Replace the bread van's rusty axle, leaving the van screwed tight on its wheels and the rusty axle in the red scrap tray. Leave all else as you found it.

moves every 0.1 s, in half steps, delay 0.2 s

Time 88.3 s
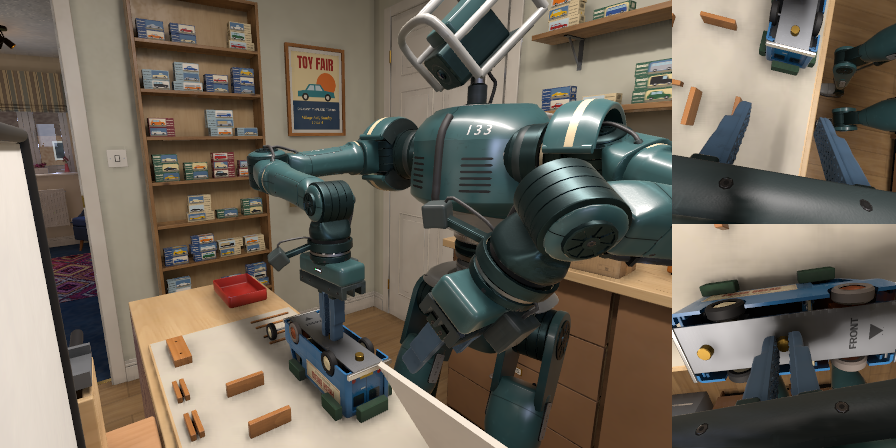C512 R499574390500600500429500571011e464511457 L527555346467582547583501556060e619521331

R500500500500388500500
R500500500500388500500
R500500500500388502500
R500500500500388500500
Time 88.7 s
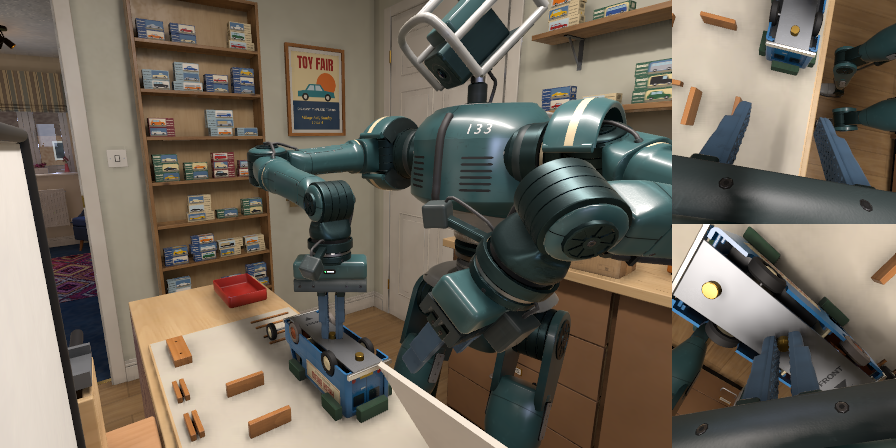C512 R499574390500600500400500495011e464509456 L527555346467582547583501556060e619521331

R500500500500388500500
R500500500500390500500
R500500500500390500500
R500500500500388500500
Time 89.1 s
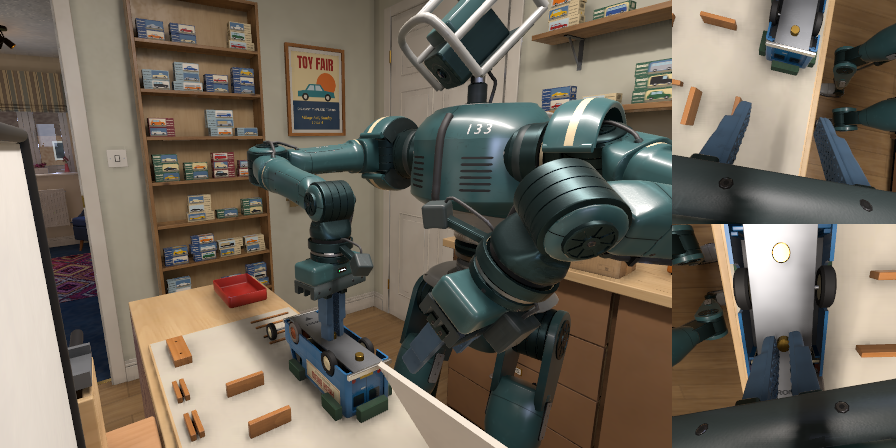C512 R499574390500600500437500422011e464508456 L527555346467582547583501556060e619521331

R500500500500388500500
R500500500500388500500
R500500500500388500500
R500500500500388500500
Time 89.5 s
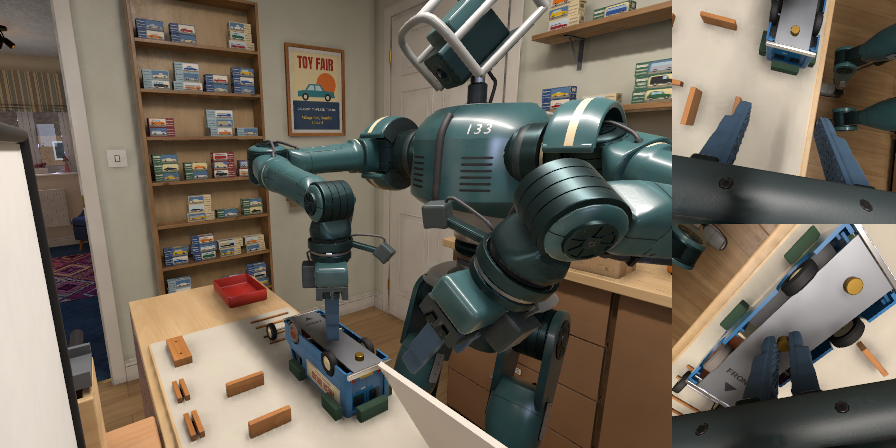C512 R499574390500600500515500401011e464508456 L527555346467582547583501556060e619521331

R500500500500388500500
R500500500500390502500
R500500500500388502500
R500500500500396500500e500488498
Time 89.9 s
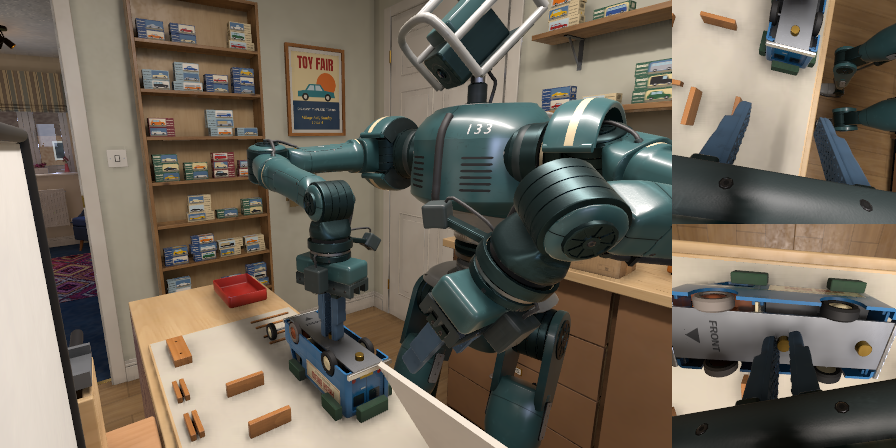C512 R499574390500600500584500445011e464507456 L527555346467582547583501556060e619521331

R500500500502434500500
hold
R500500500500496500500
hold
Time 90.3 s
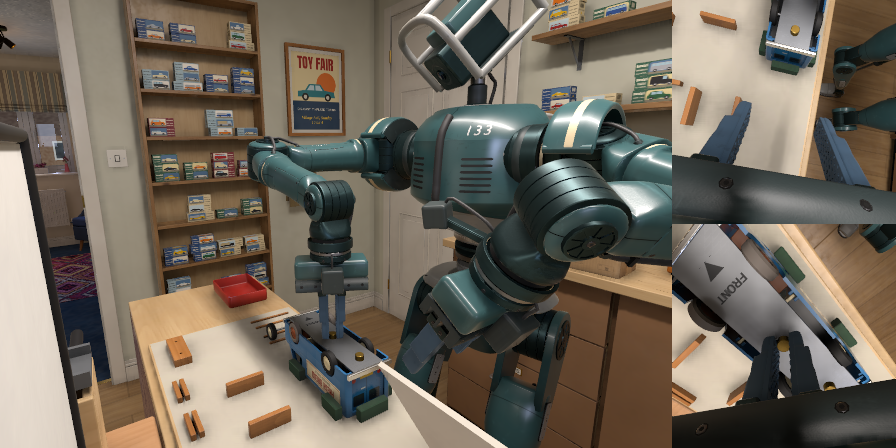C512 R499574390500600500599500512011e464506456 L527555346467582547583501556060e619521331

hold
R500500500500506500510
R500500500500520500509
R500500500500556500500
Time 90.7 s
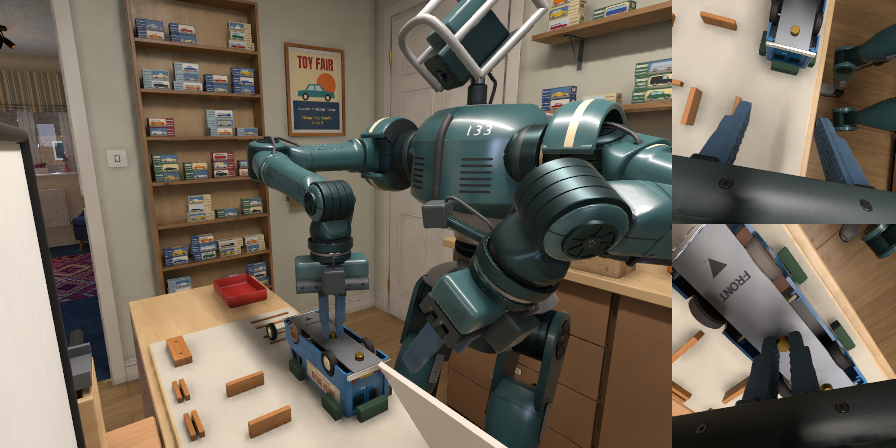C512 R499574390500600500599500513013e464506456 L527555346467582547583501556060e619521331

R500500500500590500500
R500500500500608500500
R500500500500612500500
R500500500500612500500
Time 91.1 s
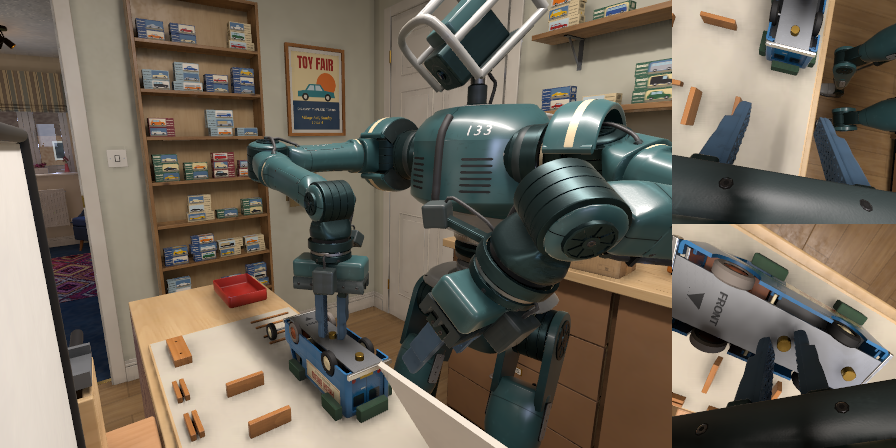C512 R499574390500600500594500465020e464506456 L527555346467582547583501556060e619521331

R500500500498612500500
R500500500498612500500
R500500500500612500500
R500500500500610500500
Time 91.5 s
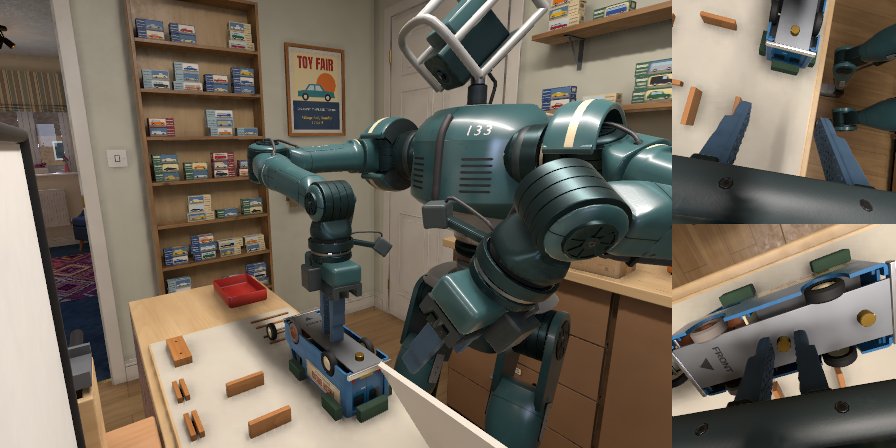C512 R499574390500600500536500407020e464507456 L527555346467582547583501556060e619521331

R500500500500610500500
R500500500500612500500
R500500500500612500500
R500500500500612500500
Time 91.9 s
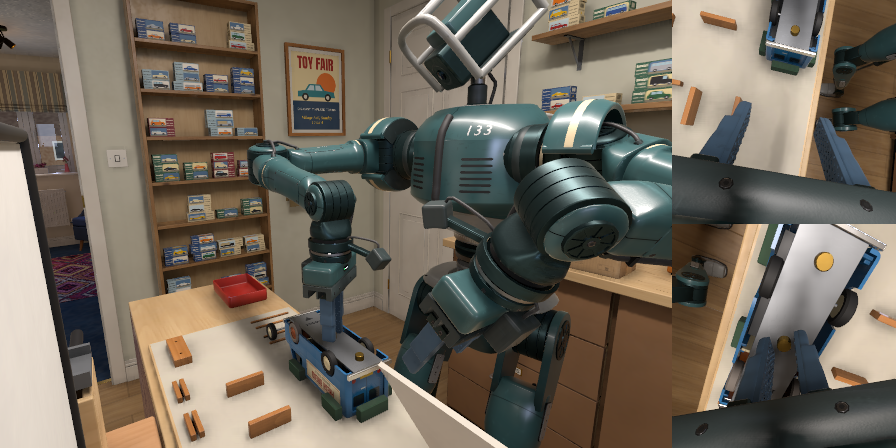C512 R499574390500600500455500411020e464508456 L527555346467582547583501556060e619521331

R500500500500612500500
R500500500500610502500
R500500500498612502500
R500500500498612500500e500498500
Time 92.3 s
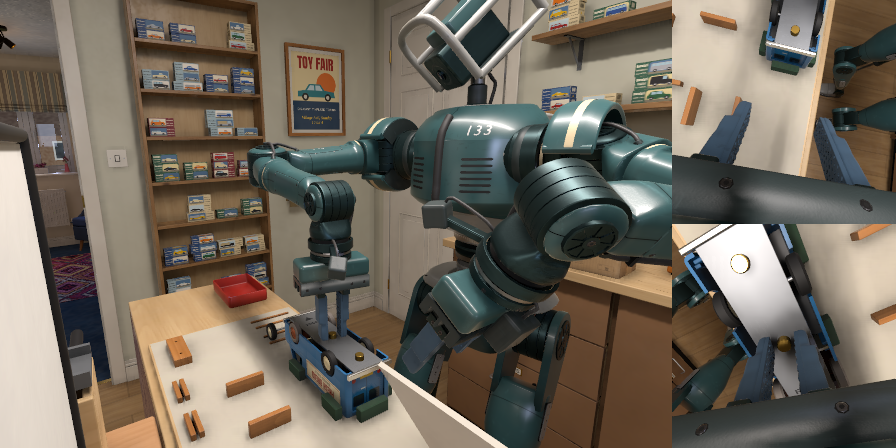C512 R499574390500600501403500474020e464509456 L527555346467582547583501556060e619521331

R500500500500610500500
R500500500500610500500
R500500500500612500500
R500500500500612500500
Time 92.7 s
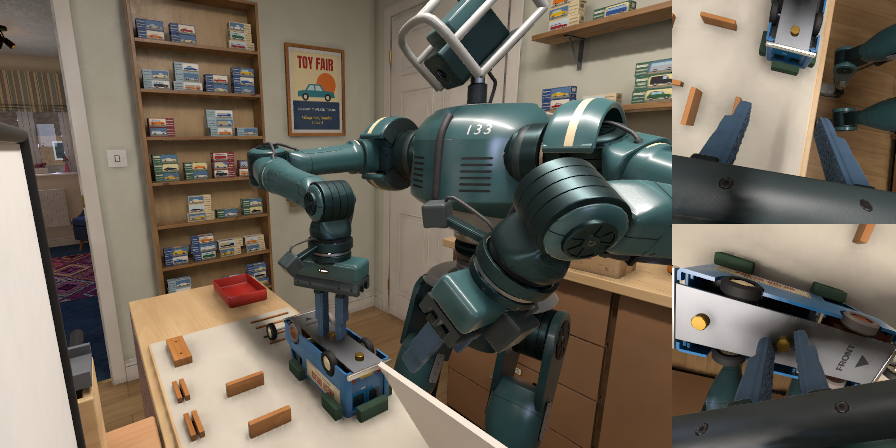C512 R499574390500600500416499554020e464509456 L527555346467582547583501556060e619521331

R500500500500612500500
R500500500500612500500
R500500500500612500500
R500500500498610500500
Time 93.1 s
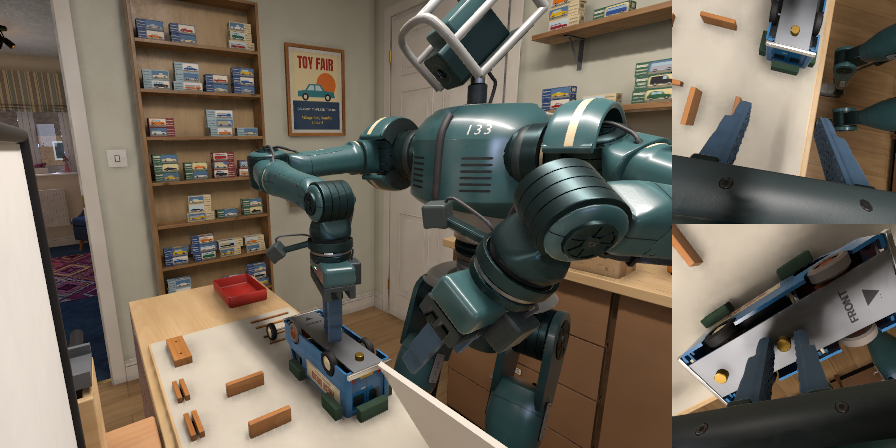C512 R499574390500600500484500599020e464511456 L527555346467582547583501556060e619521331

R500500500500602500480
R500500500500560500500
R500500500500506500500
R500500500500450500500
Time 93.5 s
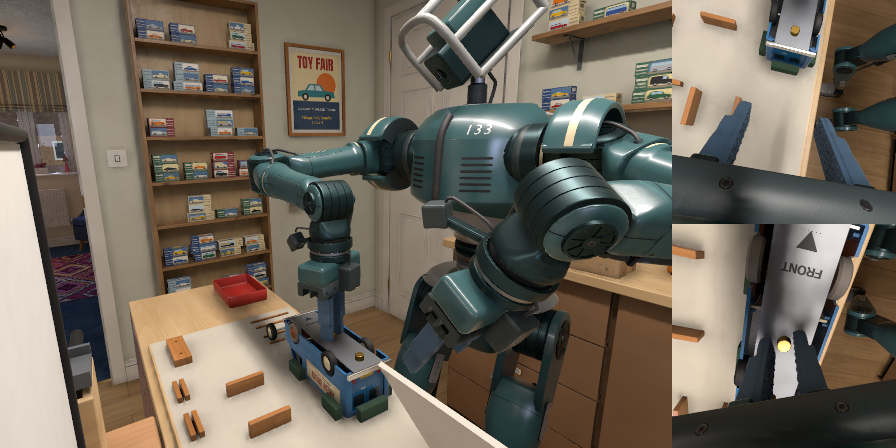C512 R499574390500600500557500582014e464512457 L527555346467582547583501556060e619521331

R500500500500408500500e501486496
R500500500500390500500
R500500500500388500500
R500500500500390500500
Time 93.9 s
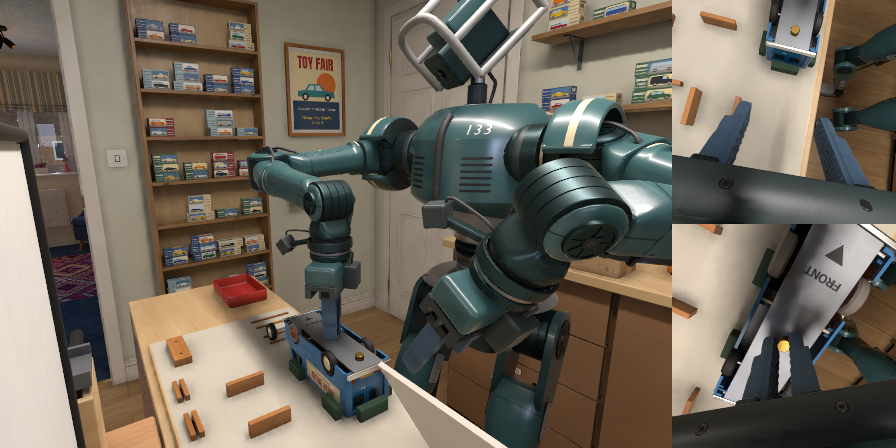C512 R499574390500600500526500597012e464511457 L527555346467582547583501556060e619521331

R500500500500390500500
R500500500500388500500
R500500500500388500500
R500500500500388502500
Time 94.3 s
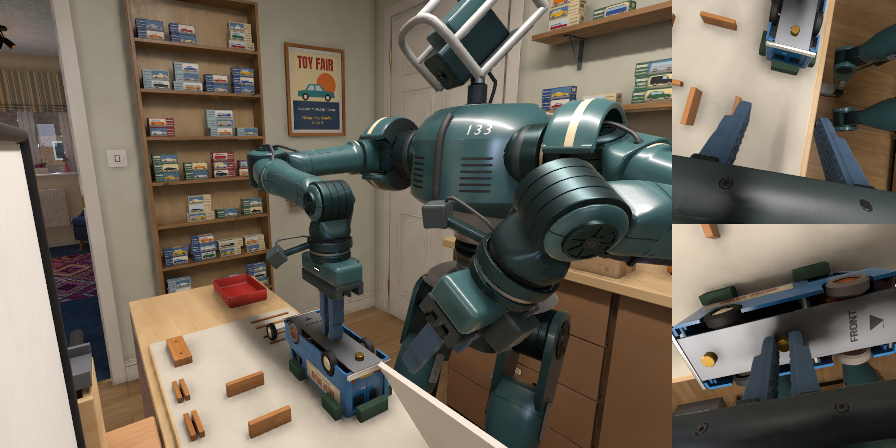C512 R499574390500600500437500578012e464510457 L527555346467582547583501556060e619521331

R500500500500388502500
R500500500502388500500
R500500500502388500500
R500500500500390500500
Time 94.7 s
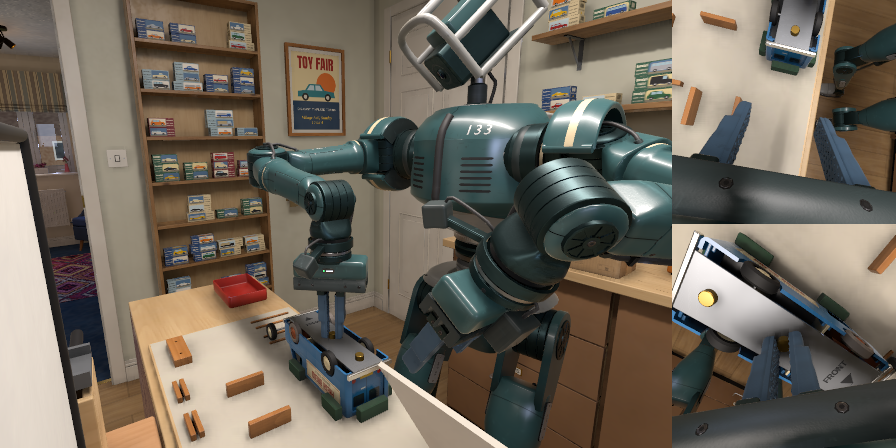C512 R499574390500600500400500505012e464509456 L527555346467582547583501556060e619521331

R500500500500390500500
R500500500500388500500
R500500500500388500500e500492500
R500500500500388500500
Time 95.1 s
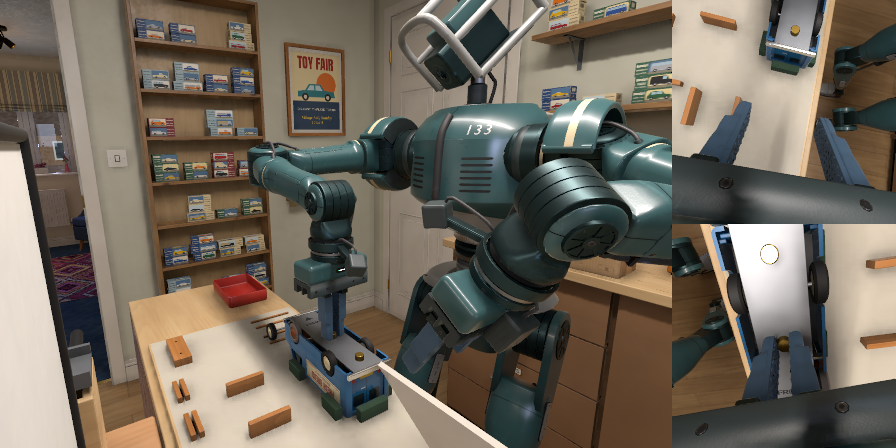C512 R499574390500600500429500430012e464509456 L527555346467582547583501556060e619521331

R500500500500388500500
R500500500500388500500
R500500500500388500500
R500500500502388500500
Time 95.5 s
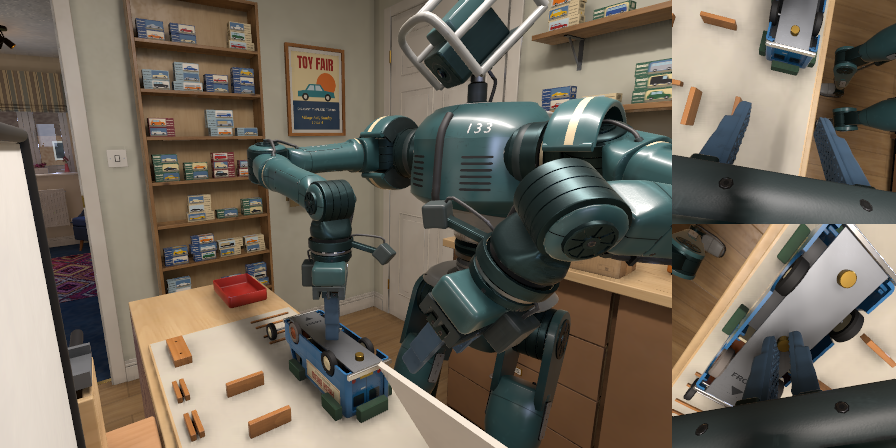C512 R499574390500600500505500400012e464507456 L527555346467582547583501556060e619520331

R500500500502388500500
R500500500500388500500
R500500500500390500500
R500500500500388500500
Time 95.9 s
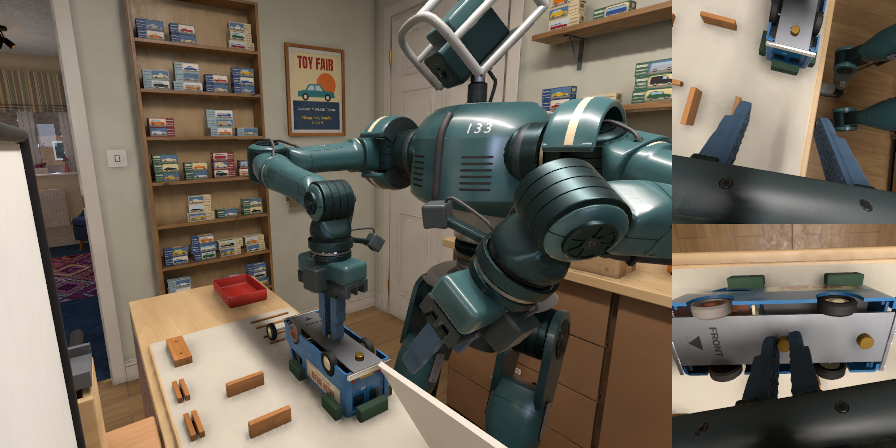C512 R499574390500600500578500437012e464507456 L527555346467582547583501556060e619520331

R500500500500396500500
R500500500500436500500
R500500500500476500500
hold
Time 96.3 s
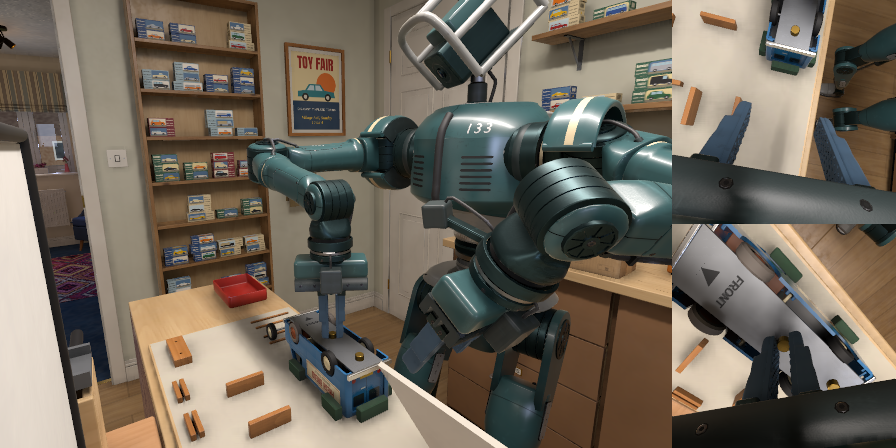C512 R499574390500600500600500503012e464507456 L527555346467582547583501556060e619520331

hold
R500500500500508500510
R500500500500520500509
R500500500500554500500
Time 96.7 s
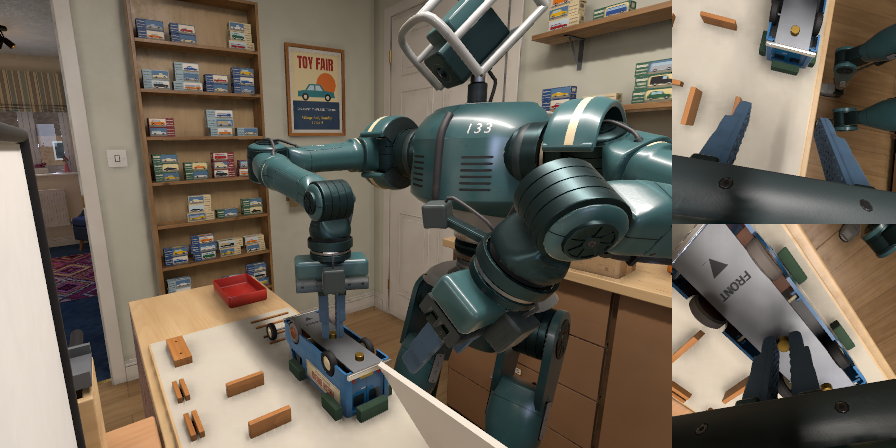C512 R499574390500600500599500513012e464507456 L527555346467582547583501556060e619520331

R500500500500590500500e500494498
R500500498500608500500
R500500500500612500500
R500500500500612500500
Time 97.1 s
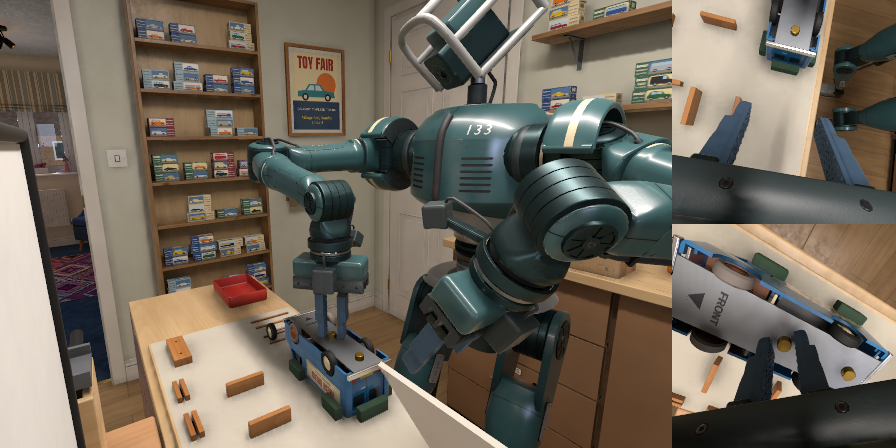C512 R499574390500600500594500465021e464506456 L527555346467582547583501556060e619521331

R500500502500612500500
R500500500500612500500
R500500500500612500500
R500500500498612500500
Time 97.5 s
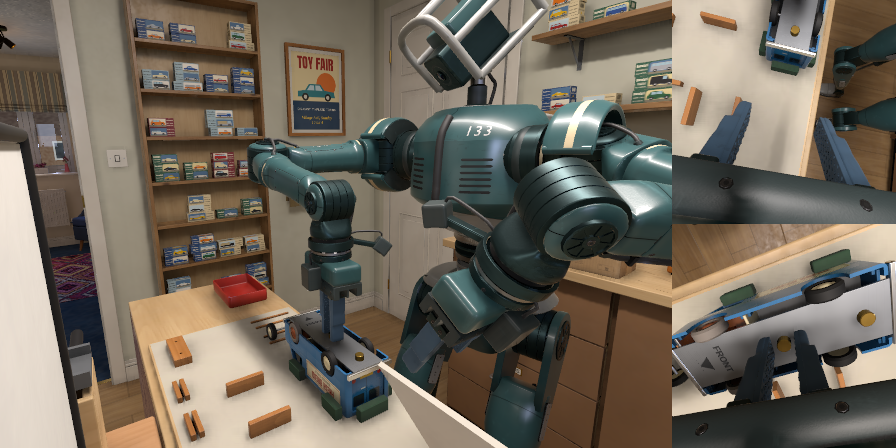C512 R499574390500600500536500407021e464507456 L527555346467582547583501556060e619521331

R500500500498612500500
R500500500500610500500
R500500500500610500500
R500500500500612500500
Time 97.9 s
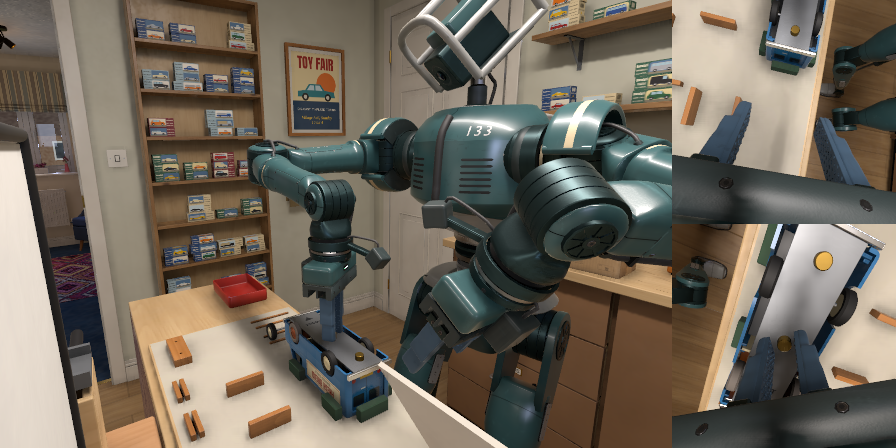C512 R499574390500600500455500411021e464508456 L527555346467582547583501556060e619521331

R500500500500612500500
R500500500500612500500
R500500500500612500500
R500500500500612500500
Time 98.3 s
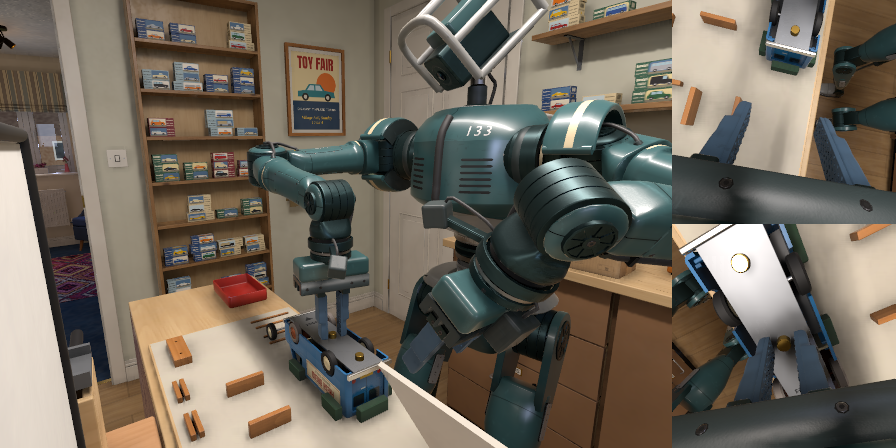C512 R499574390500600500404500474021e464509456 L527555346467582547583501556060e619521331

R500500500500612500500e500498500
R500500500500610500500
R500500500500612502500
R500502500500612500500
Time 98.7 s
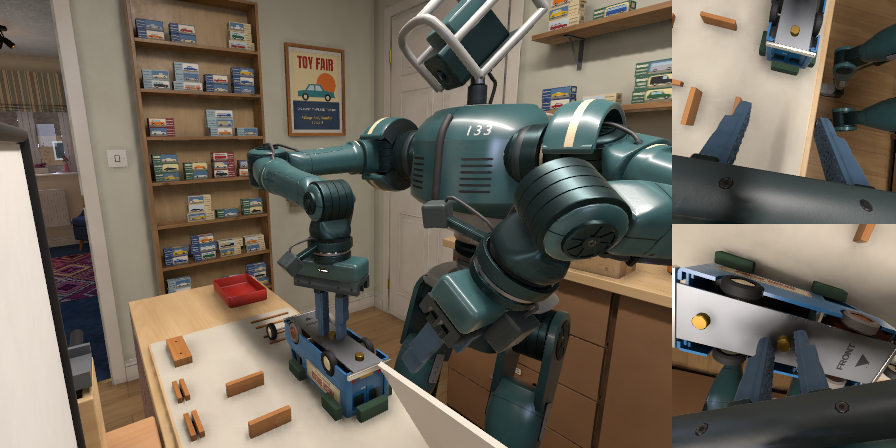C512 R499574390500600500416500554021e464509456 L527555346467582547583501556060e619521331

R500500500500612500500
R500500500500612500500
R500500500500610500500
R500500500500610500500
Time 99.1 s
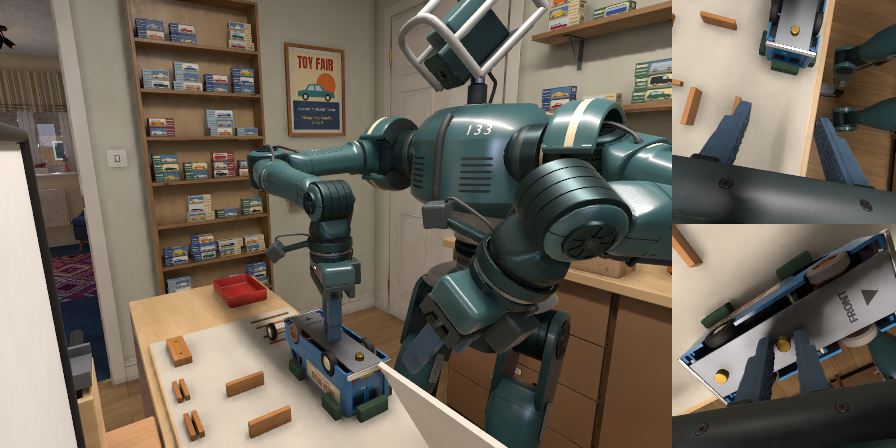C512 R499574390500600500484500599021e464510457 L527555346467582547583501556060e619521331

R500500500500604500479
R500500500500560500500
R500500500500506500500
R500500500500448500500
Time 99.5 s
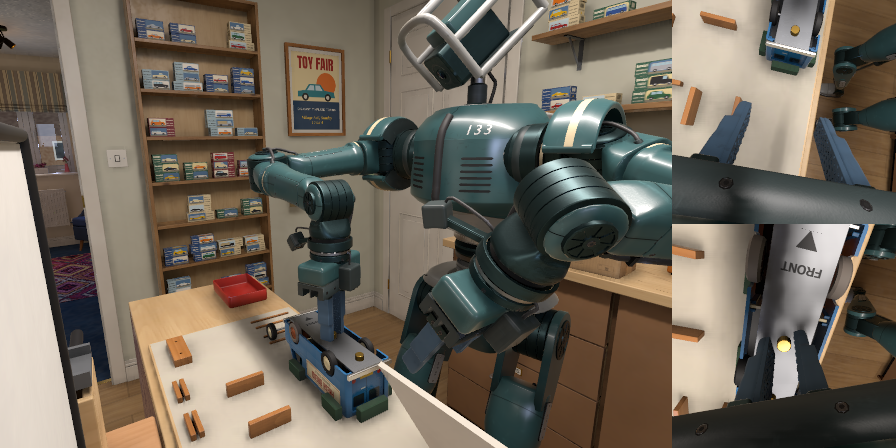C512 R499574390500600500557500582015e464512457 L527555346467582547583501556060e619521331

R500500500500408500500
R500500500500392500500e500490498
R500500500500388500500
R500500500500388500500
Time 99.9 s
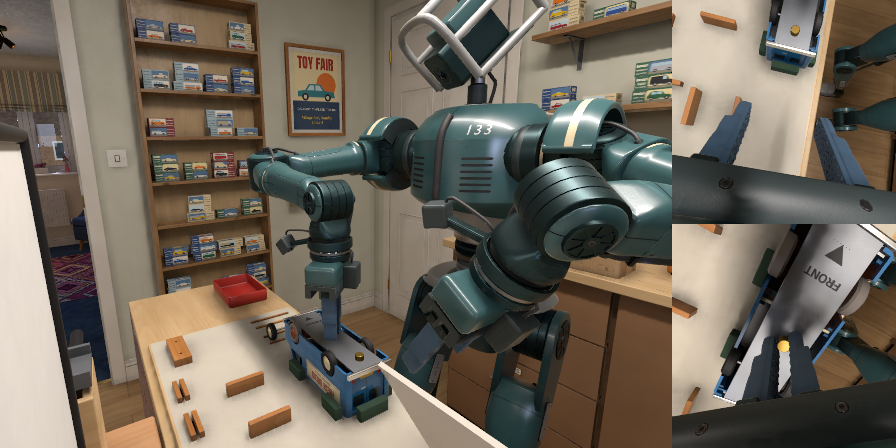C512 R499574390500600500516500599011e464512457 L527555346467582547583501556060e619521331

R500500500500388500500
R500500500500388500500
R500500500500388500500
R500500500500388500500
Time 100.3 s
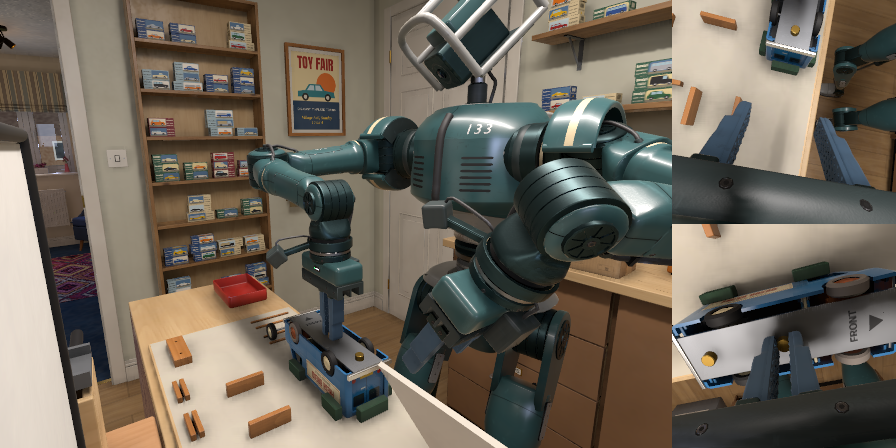C512 R499574390500600500437500578011e464510457 L527555346467582547583501556060e619521331

R500500500500388500500
R500500500500388500500
R500500500500388500500
R500500500500390500500e500488498
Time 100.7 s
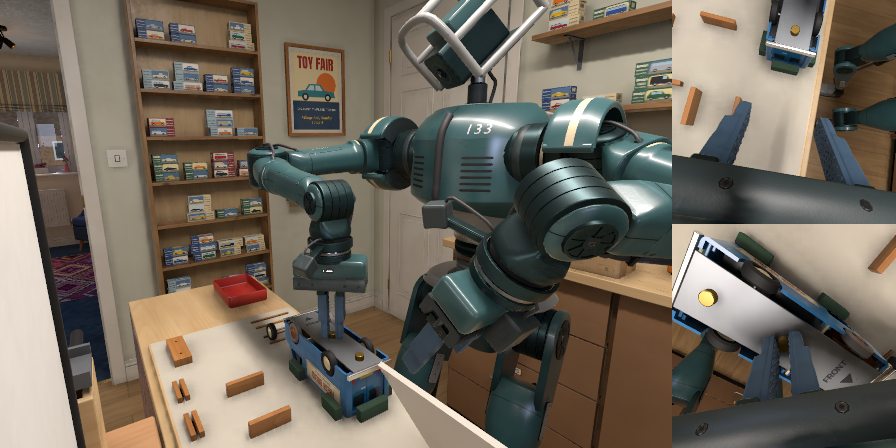C512 R499574390500600500400500505011e464509456 L527555346467582547583501556060e619521331

R500500500500390500500
R500500500500388500500
R500500500500388500500
R500500500500388500500
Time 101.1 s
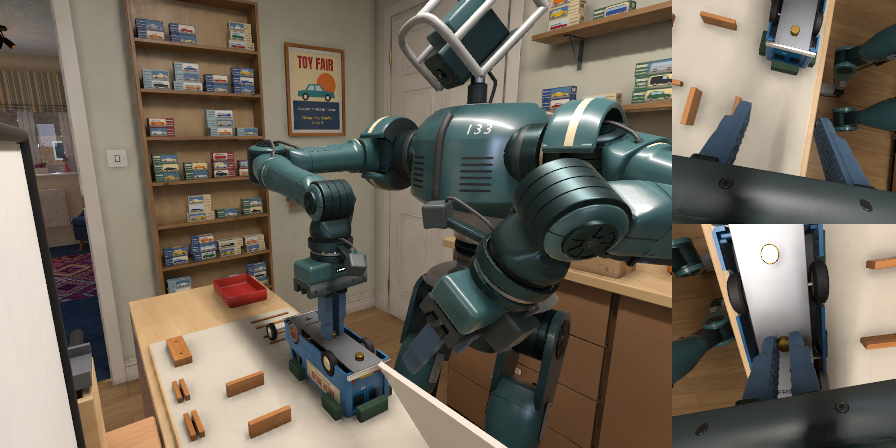C512 R499574390500600500429500430011e464508456 L527555346467582547583501556060e619521331

R500500500500388500500
R500500500500388500500
R500500500500390500500
R500500500500388500500
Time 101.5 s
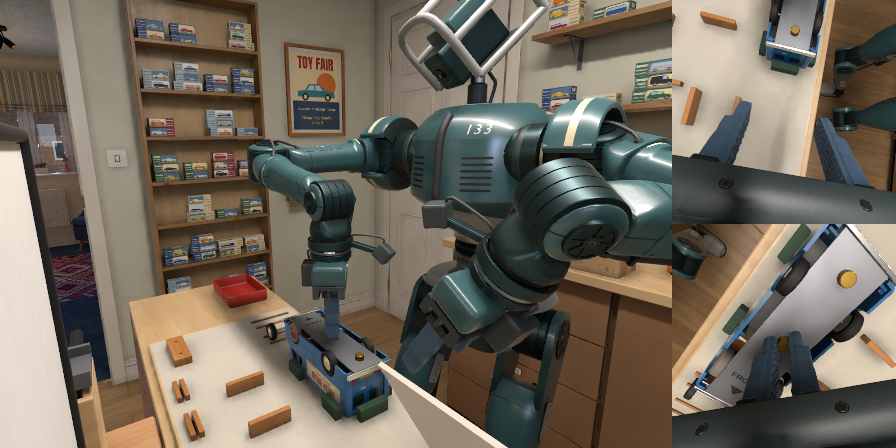C512 R499574390500600500505500400011e464507456 L527555346467582547583501556060e619521331

R500500500500388500500
R500500500500388500500
R500500500500390500500
R500500500500390500500
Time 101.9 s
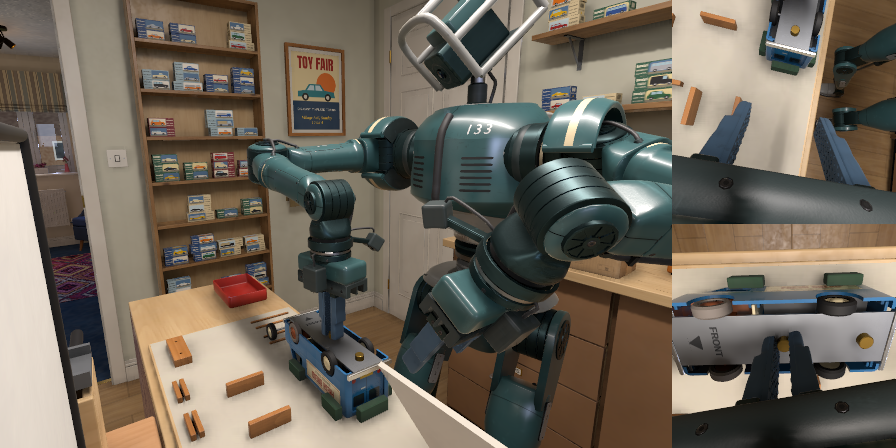C512 R499574390500600500578500437011e464507456 L527555346467582547583501556060e619521331

R500500500500396500500
R500500500500434500500
R500500500500476500500
hold
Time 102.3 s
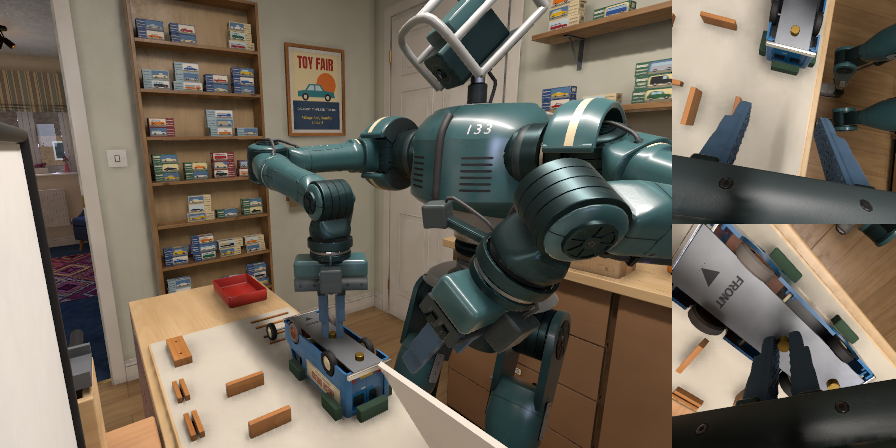C512 R499574390500600500600500509011e464507456 L527555346467582547583501556060e619521331

hold
R500500500500506500510
R500500500500518500509e500490498
R500500500500554500500
